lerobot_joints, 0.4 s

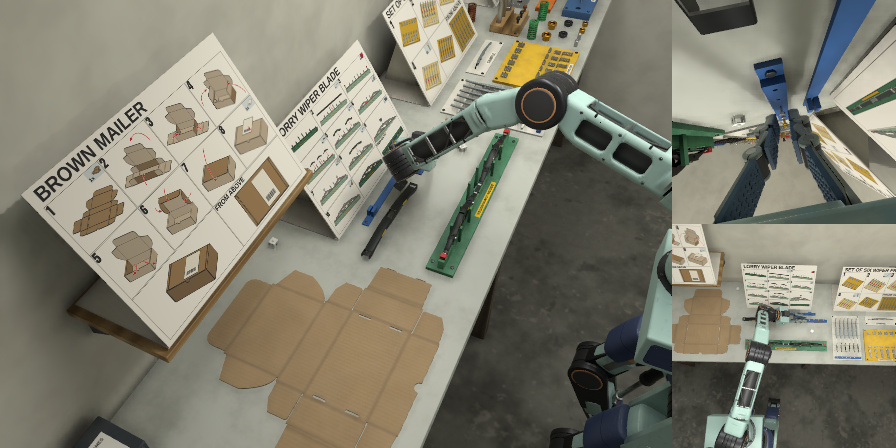R joints 18 72 19 67 -92 71 -48, 659 -319 890, 7 -86 -50, 100 8 0, 15. Torso joints 401. Base. Camera 257 858 1926, 35 -58 -73, -89 -45 -7
{"j1.pos": 17.8, "j2.pos": 72.0, "j3.pos": 19.0, "j4.pos": 66.9, "j5.pos": -92.0, "j6.pos": 70.7, "j7.pos": -48.5, "grip.pos": 11, "t1.pos": 400.8, "forward.pos": 0.0, "left.pos": 0.0, "turn_left.pos": 0.0}

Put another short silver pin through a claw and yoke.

{"j1.pos": 17.7, "j2.pos": 72.3, "j3.pos": 18.9, "j4.pos": 66.6, "j5.pos": -92.1, "j6.pos": 70.5, "j7.pos": -48.3, "grip.pos": 0, "t1.pos": 400.8, "forward.pos": 0.2, "left.pos": 0.0, "turn_left.pos": 0.0}
